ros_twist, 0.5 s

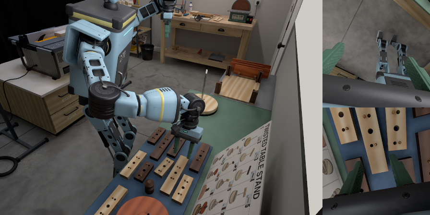R 451 -488 80, -8 -24 -97, -93 36 -1, 47. L 305 238 351, 1 0 -100, 0 -100 0, 110. Base. Camera 422 -1058 687, -9 82 -57, 99 13 3

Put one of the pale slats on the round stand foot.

right_twist: {linear: {x: 0.007, y: 0.003, z: -0.078}, angular: {x: 0.00, y: 0.01, z: 0.01}}
right_gripper: {position: 0.043}
left_twist: {linear: {x: 0.000, y: 0.000, z: 0.000}, angular: {x: 0.00, y: 0.00, z: 0.00}}
left_gripper: {position: 0.110}
cmd_vel: {linear: {x: 0.000, y: 0.000}, angular: {z: 0.000}}
